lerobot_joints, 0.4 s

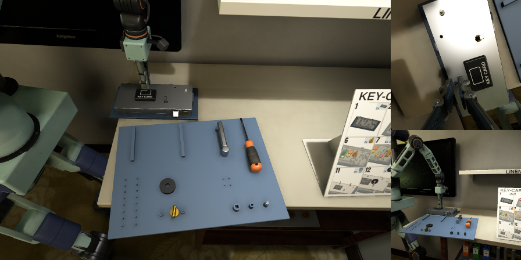R joints -20 34 44 120 -36 40 83, 250 346 60, -1 0 -100, 11 -99 0, 13. Torso joints 309. Base. Camera 506 -229 613, -7 59 -81, 99 16 3
{"j1.pos": -20.2, "j2.pos": 33.7, "j3.pos": 44.4, "j4.pos": 120.4, "j5.pos": -36.2, "j6.pos": 40.2, "j7.pos": 82.6, "grip.pos": 9, "t1.pos": 308.6, "forward.pos": 0.0, "left.pos": 0.0, "turn_left.pos": 0.0}

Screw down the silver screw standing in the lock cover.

{"j1.pos": -12.6, "j2.pos": 39.6, "j3.pos": 55.4, "j4.pos": 120.2, "j5.pos": -46.6, "j6.pos": 45.8, "j7.pos": 42.9, "grip.pos": 16, "t1.pos": 307.9, "forward.pos": 0.0, "left.pos": 0.0, "turn_left.pos": 0.0}
